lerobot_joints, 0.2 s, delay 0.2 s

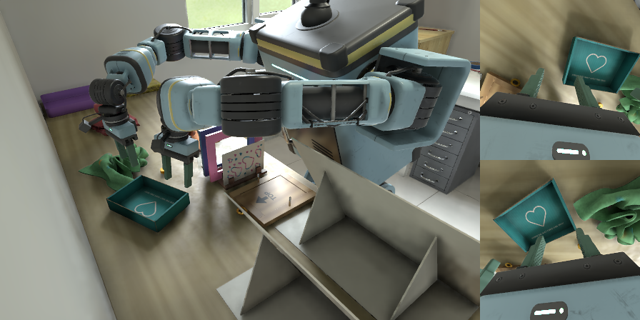R joints 117 38 -108 85 -81 78 -153, 553 -241 946, -3 2 -100, 30 -95 -3, 60. L joints 120 -1 -108 88 -86 74 -61, 453 -63 947, 12 4 -99, 52 -85 3, 60. Torso joints 455. Base. Camera 594 631 1434, -36 -76 -54, -89 45 -4
{"right_j1.pos": 117.5, "right_j2.pos": 38.2, "right_j3.pos": -107.7, "right_j4.pos": 84.5, "right_j5.pos": -81.0, "right_j6.pos": 77.7, "right_j7.pos": -153.0, "right_grip.pos": 55, "left_j1.pos": 120.3, "left_j2.pos": -0.7, "left_j3.pos": -108.0, "left_j4.pos": 87.9, "left_j5.pos": -86.1, "left_j6.pos": 74.4, "left_j7.pos": -60.9, "left_grip.pos": 55, "t1.pos": 455.5, "forward.pos": 0.0, "left.pos": 0.0, "turn_left.pos": 0.0}

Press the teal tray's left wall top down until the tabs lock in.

{"right_j1.pos": 117.6, "right_j2.pos": 38.2, "right_j3.pos": -107.5, "right_j4.pos": 84.2, "right_j5.pos": -80.7, "right_j6.pos": 78.0, "right_j7.pos": -153.4, "right_grip.pos": 55, "left_j1.pos": 120.5, "left_j2.pos": -0.3, "left_j3.pos": -108.0, "left_j4.pos": 88.5, "left_j5.pos": -86.1, "left_j6.pos": 74.5, "left_j7.pos": -60.7, "left_grip.pos": 55, "t1.pos": 455.4, "forward.pos": 0.0, "left.pos": 0.0, "turn_left.pos": 0.0}
